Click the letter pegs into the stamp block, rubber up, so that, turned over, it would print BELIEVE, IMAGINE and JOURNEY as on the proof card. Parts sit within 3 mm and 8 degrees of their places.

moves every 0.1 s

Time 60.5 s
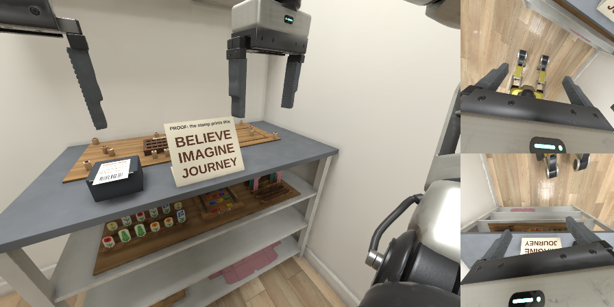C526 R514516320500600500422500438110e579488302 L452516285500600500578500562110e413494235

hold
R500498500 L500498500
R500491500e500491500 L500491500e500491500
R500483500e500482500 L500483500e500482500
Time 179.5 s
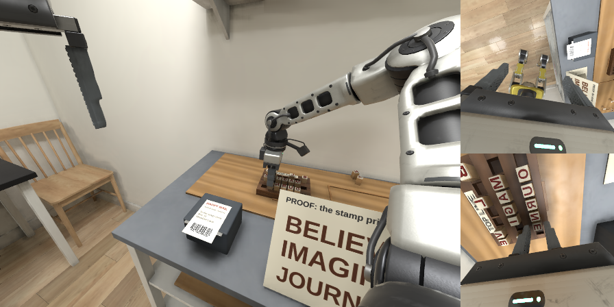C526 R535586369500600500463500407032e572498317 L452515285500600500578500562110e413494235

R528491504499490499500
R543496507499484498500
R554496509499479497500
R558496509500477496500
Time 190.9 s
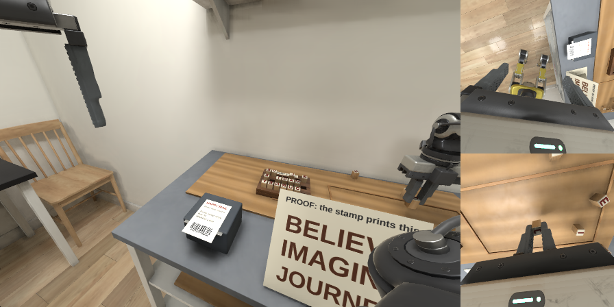C526 R628582342501600500596500473017e609510274 L452515285500600500578500562110e413494235

R450489512499469501500e499498502
R445496514500466501500e501504507
R444497515500465501500
R444498514500465500500
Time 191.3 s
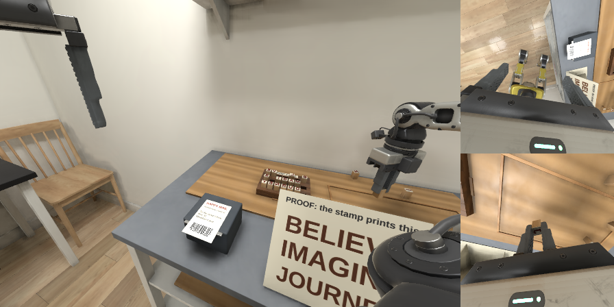C526 R605579348500600500598500521017e609511277 L452515285500600500578500562110e413494235

R444500514500465500500
R444502514500466501500
R444503514500466501500
R445503514500466500500
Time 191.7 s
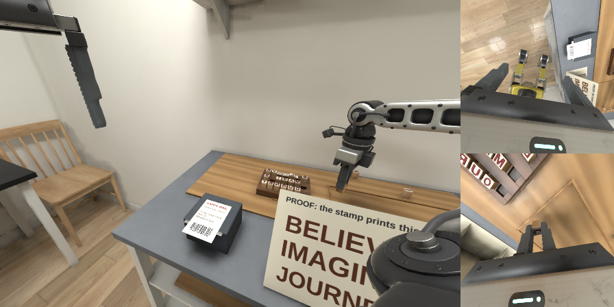C526 R581579354500600500574500567017e608514287 L452515285500600500578500562110e413494235

R447503513500467500500
R455502511500472501500
R466501508500479501500
R482502505500489501500
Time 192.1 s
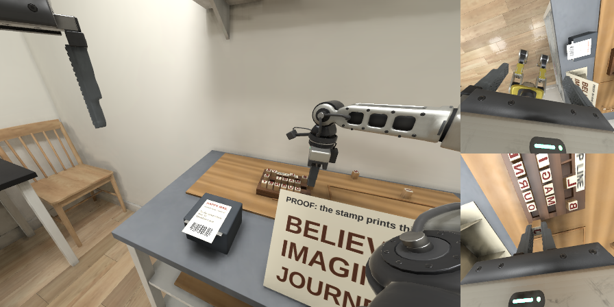C526 R562580358500600500541500591017e604523300 L452515285500600500578500562110e413494235

R494504502500496500500
R500503500
hold
hold
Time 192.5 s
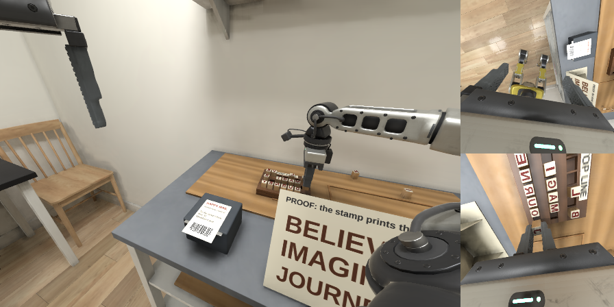C526 R561581359500600500537500593017e604524301 L452515285500600500578500562110e413494235

R500500500
R500501500
R500506500
R500511500
R500512500
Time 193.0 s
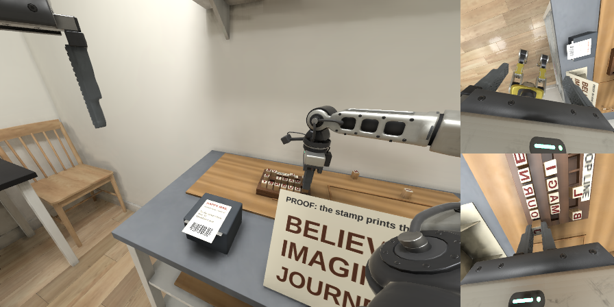C526 R561584359500600500537500593017e604524301 L452515285500600500578500562110e413494235

R500512500
R500510500
R500509500
R500509500
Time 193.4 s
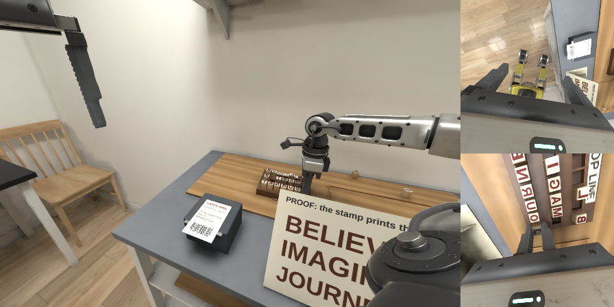C526 R561588359500600500537500593017e604524302 L452515285500600500578500562110e413494235

R499510500
R500510500
R500509500
R500507500
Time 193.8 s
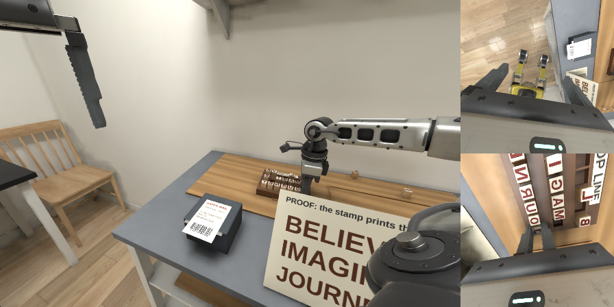C526 R561591359500600500538500593017e604525302 L452515285500600500578500562110e413494235

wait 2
R500502500
R500500500500500500515
R500499500500500500511
hold
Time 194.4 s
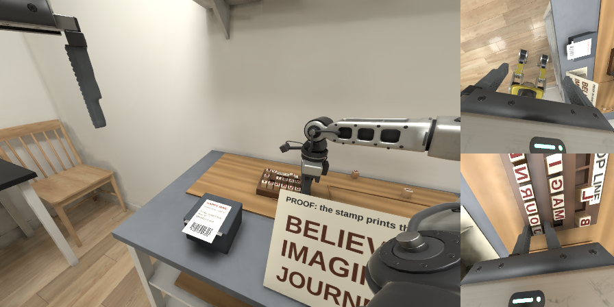C526 R560591359500600500538500593028e604525302 L452515285500600500578500562110e413494235

hold
R500498500
R500487500e501502499
R502477499500501500504e502501497
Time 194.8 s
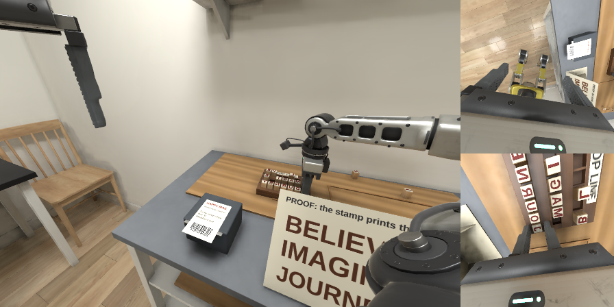C526 R561587359500600500538500593028e604525302 L452515285500600500578500562110e413494235

R513481495500508500500
R527491489500516500500
R543496482500524500500
R553496478500529500500
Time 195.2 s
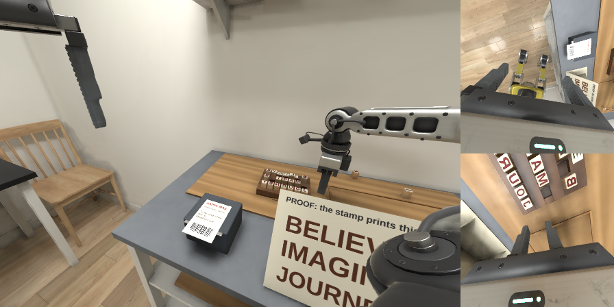C526 R574583353500600500561500579032e607518292 L452515285500600500578500562110e413494235

R557495476500532500500
R558496475500533500500
R558498475500533500500e503488463
R558499475500532500500e502493468
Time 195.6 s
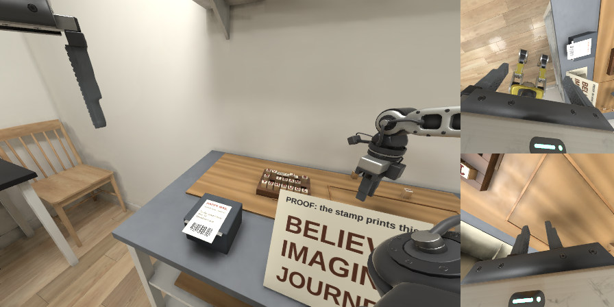C526 R599582342500600500591500541032e609509275 L452515285500600500578500562110e413494235

R558500476499532500500e500494473
R558500475499532500500e499495479
R558502475500532499500e500498483
R558503476500533499500e501501487
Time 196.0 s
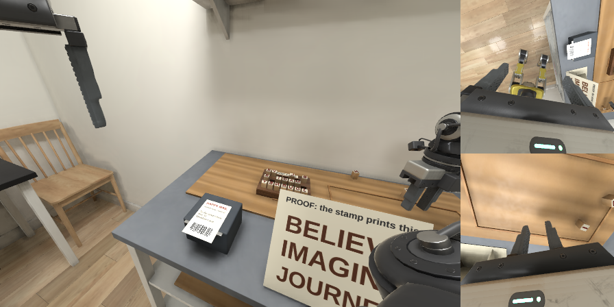C526 R624582332500600500600500494032e609508265 L452515285500600500578500562110e413494235

R558504476500533500500e502504492
R556504476500531500500e503506497
R547504480500526499500e503507500
R535503485499519499500
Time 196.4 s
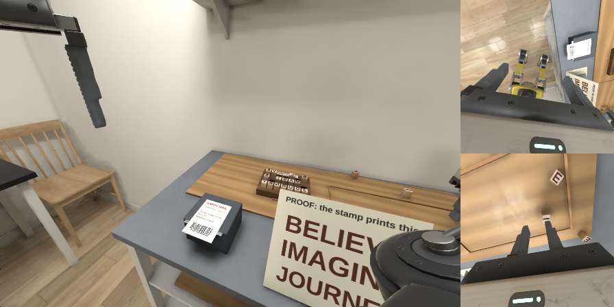C526 R646584322500600500588501453032e610510262 L452515285500600500578500562110e413494235

R519504492499510499500
R506505498
hold
R500501501500500500500
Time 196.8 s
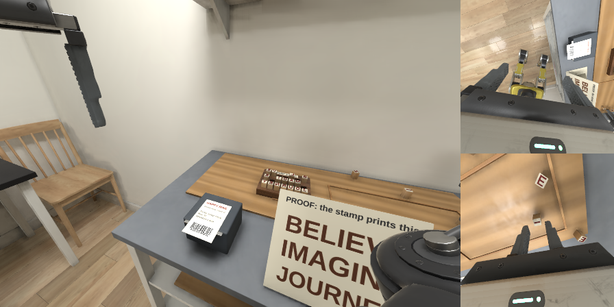C526 R649585321500600500586500448032e610511263 L452515285500600500578500562110e413494235

hold
hold
R499508500500501500500
R499516500
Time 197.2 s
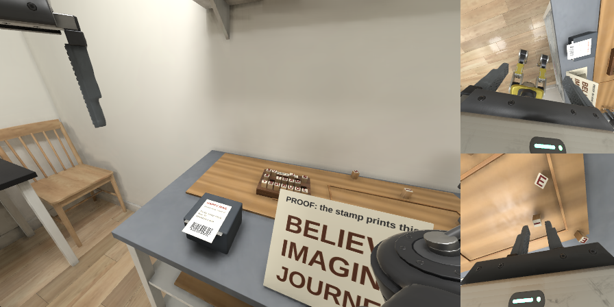C526 R649587321500600500585500447032e611512264 L452515285500600500578500562110e413494235

R500520501
R500519501
R500513500
R500506500500500500477
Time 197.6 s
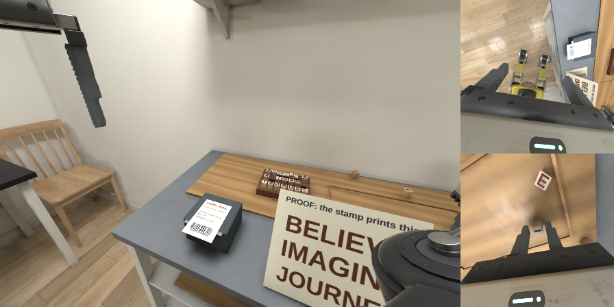C526 R649594321500600500585500447032e612515265 L452515285500600500578500562110e413494235

hold
hold
hold
R500498500
R500489499
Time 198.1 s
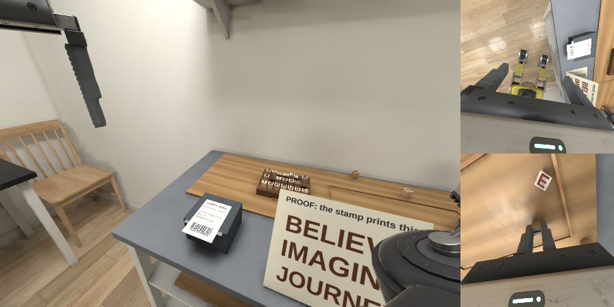C526 R649594322500600500585500447017e612515265 L452515285500600500578500562110e413494235

R498478501500501500500
R488469507500506500500
R474467514500513500500
R459477522500519500500e490478505
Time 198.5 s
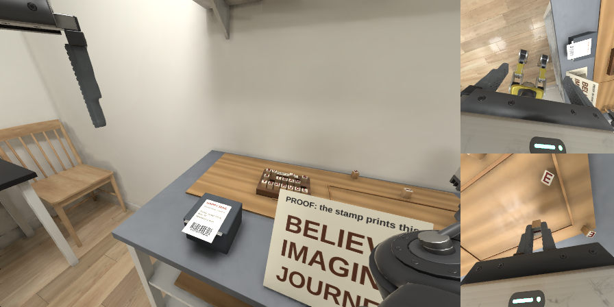C526 R644582324500600500580500439017e609508264 L452515285500600500578500562110e413494235

R449489528500524500500e490481512
R445496531500526500500
R444497531500527501500
R444498531500527501500
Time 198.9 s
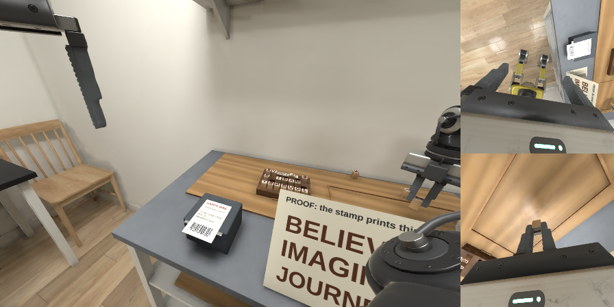C526 R621579337500600500552499415017e604499271 L452515285500600500578500562110e413494235

R445499531500527501500
R445500531501527500500
R445501531501527500500e484493531
R445502531500526500500
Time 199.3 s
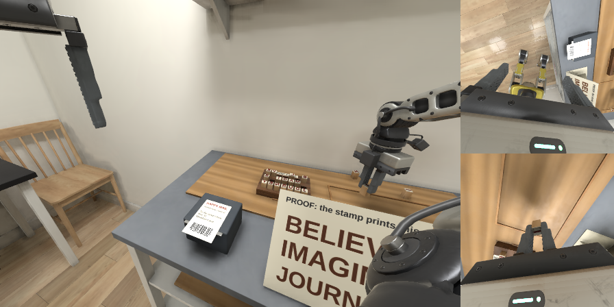C526 R597579350501600500515500401017e596494285 L452515285500600500578500562110e413494235

R445503531500526501500
R445503531501527501500
R446502530501526501500
R455501525500522500500
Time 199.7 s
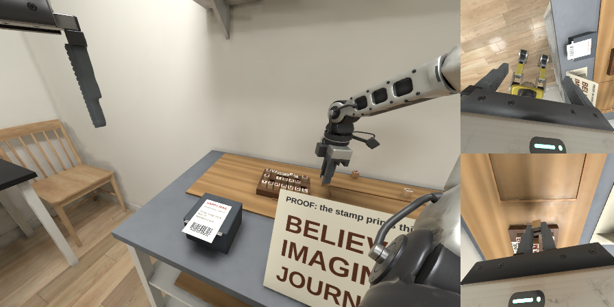C526 R574580363500600500477500403017e586493300 L452515285500600500578500562110e413494235

R467500519500517500500
R483501511501509501500
R494503504501503501500
hold
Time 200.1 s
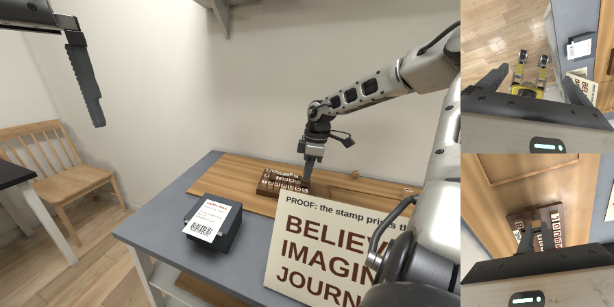C526 R564581368500600500462500407017e581493306 L452515285500600500578500562110e413494235

R501501500
hold
hold
R501505500
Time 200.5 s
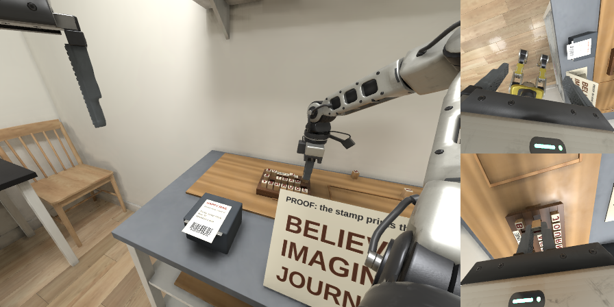C526 R564581368500600500462500407017e581493306 L452515285500600500578500562110e413494235

R500511500
R500513500
R500512500
R500510500
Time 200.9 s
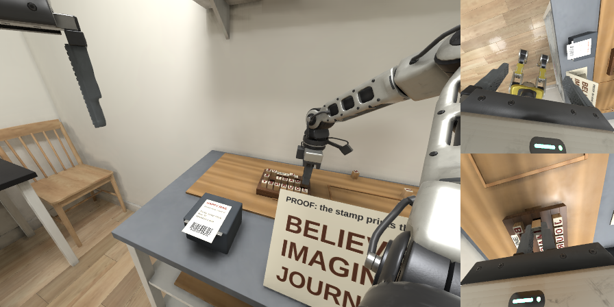C526 R565587368500600500462500407017e581495308 L452515285500600500578500562110e413494235

R500509500
R500509500
R500510500
R500509500
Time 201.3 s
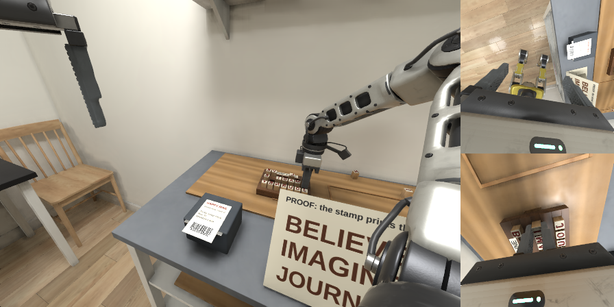C526 R565590369500600500462500407017e581497310 L452515285500600500578500562110e413494235

R500509500
hold
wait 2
R500501500
R500500500500500500514
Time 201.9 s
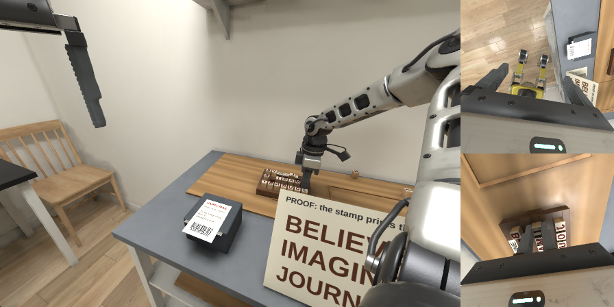C526 R565591368500600500462500407017e581497310 L452515285500600500578500562110e413494235

R500499500500500500511
hold
hold
R500498501
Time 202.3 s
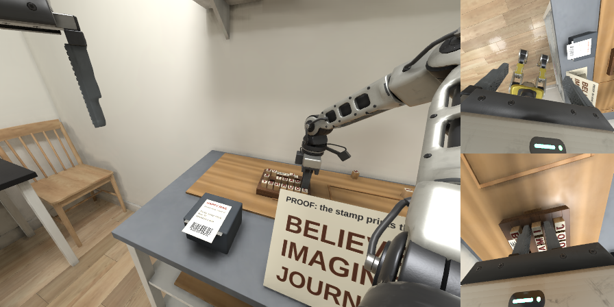C526 R565591368500600500462500407028e581497310 L452515285500600500578500562110e413494235

R500487501
R502476501500500500504
R513480504501499499500
R527490510502497497500
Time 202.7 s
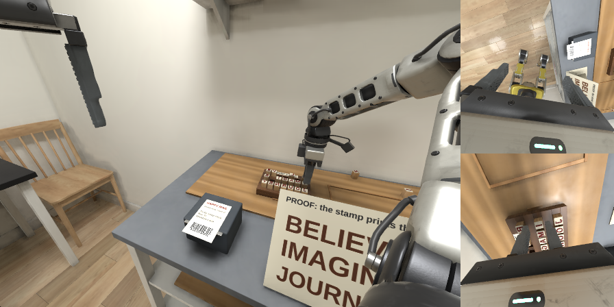C526 R567584369501600501463501407032e581495307 L452515285500600500578500562110e413494235

R542495517502495495500
R553495521503493494500
R557496523504493494500
R558498523504493494500
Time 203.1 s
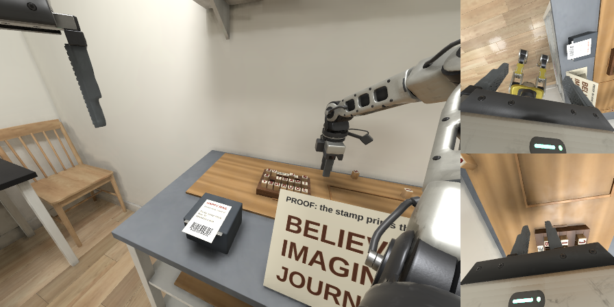C526 R587581378508600505472507404032e586499308 L452515285500600500578500562110e413494235

R558500523504493494500
R558501523505493494500
R558503523505494494500
R556505523505494494500
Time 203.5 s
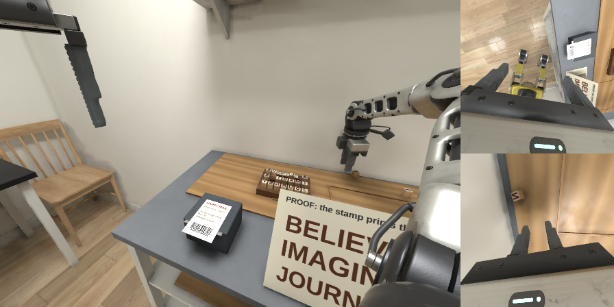C526 R612582387515598513482515403032e590510312 L452515285500600500578500562110e413494235

R547506520504495494500
R535505514503496495500
R520504508
R507505503
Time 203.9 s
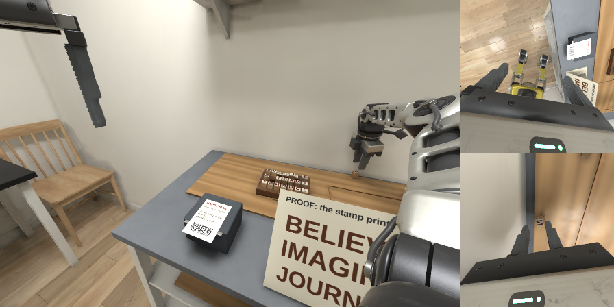C526 R628584393519597517489520403032e590522317 L452515285500600500578500562110e413494235

R501504501501500500500
hold
hold
R499508501
